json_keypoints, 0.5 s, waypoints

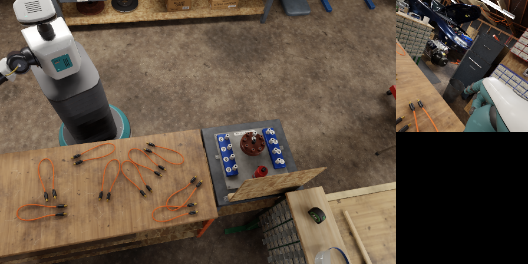R 532 -483 1126, 31 21 -93, 93 12 34, 72, tips 15 -12 123, 15 105 124, 6 43 74, -10 40 66, -21 39 59. Base. Camera 1242 -64 2387, -33 32 -89, 54 83 10
{"arm": {"points": [495.0, -508.0, 1237.7, 488.9, -488.7, 1110.9, 574.5, -477.2, 1141.7], "thumb": [15.1, -12.3, 123.0], "index": [15.5, 105.5, 123.8], "middle": [5.9, 43.4, 74.0], "ring": [-10.0, 40.1, 66.2], "little": [-21.4, 39.3, 59.3]}, "base": [0.0, 0.0, 0.000]}

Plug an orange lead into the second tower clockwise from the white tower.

{"arm": {"points": [602.8, -402.5, 1102.4, 578.2, -381.3, 978.1, 666.1, -364.4, 997.3], "thumb": [14.9, -12.0, 123.1], "index": [15.7, 105.6, 124.2], "middle": [5.9, 43.4, 73.9], "ring": [-10.1, 40.3, 66.2], "little": [-21.2, 39.3, 59.3]}}
